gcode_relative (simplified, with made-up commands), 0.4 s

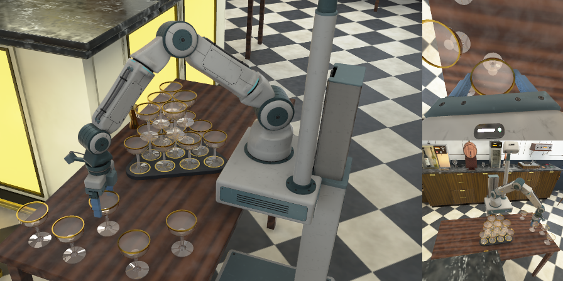R 458 389 130, 0 0 -100, 19 -98 0, 87. Base. Camera -194 1251 1015, 29 -79 -54, -94 -35 1

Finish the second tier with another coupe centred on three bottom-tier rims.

G91 G1 X-24.9 Y-72.4 Z43.9 A0.0 B-0.1 C-1.3 S83.3
